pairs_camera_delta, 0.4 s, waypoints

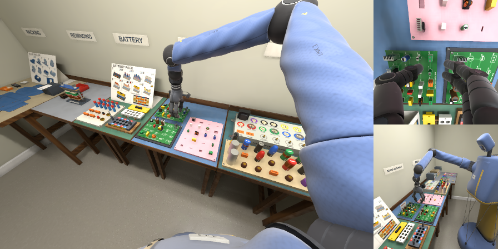R -59 -79 837, 0 73 68, -38 63 -68, 46, tips 0 -41 177, 15 28 178, -15 27 178. Base. Head -7 43. Camera 1424, 0 -73 -69

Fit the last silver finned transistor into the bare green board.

position x=+53 y=+3 z=+6 rotation rx=+0.0 ry=-0.7 rz=-0.5 grip=-22 thumb thumb_x=+0 thumb_y=+14 thumb_z=+0 index index_x=+0 index_y=-8 index_z=+0 middle middle_x=+0 middle_y=-6 middle_z=+0 | head pan=+0.1 tilt=+0.0
